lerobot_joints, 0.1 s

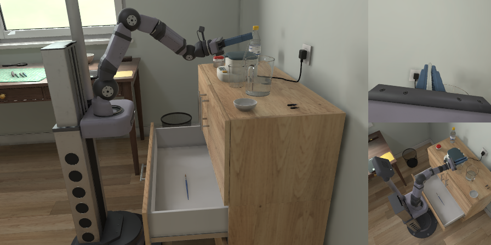R joints -20 19 109 -141 62 -31, 683 62 753, 93 -26 25, -26 -96 0, 12. Torso joints 569. Camera 330 -1276 938, 4 92 -39, 100 -6 -4
{"j1.pos": -19.7, "j2.pos": 19.5, "j3.pos": 108.8, "j4.pos": -141.2, "j5.pos": 62.2, "j6.pos": -30.7, "grip.pos": 10, "t1.pos": 569.1}

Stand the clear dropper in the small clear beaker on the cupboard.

{"j1.pos": -20.0, "j2.pos": 19.8, "j3.pos": 109.5, "j4.pos": -141.2, "j5.pos": 63.1, "j6.pos": -30.2, "grip.pos": 8, "t1.pos": 569.1}
